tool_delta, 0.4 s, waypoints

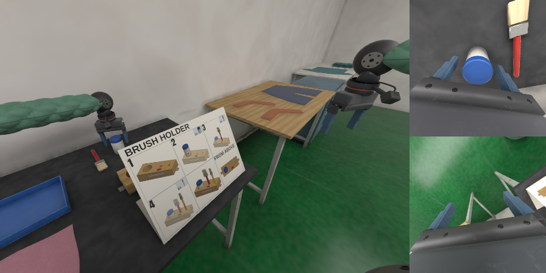R 453 256 449, 0 100 0, -96 0 -27, 110. L -447 443 632, 0 100 0, -96 0 -27, 85. Base. Camera 507, 0 55 84, 100 0 0

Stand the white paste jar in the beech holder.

R500500500500500500500 L500500500500500500460 B500500500
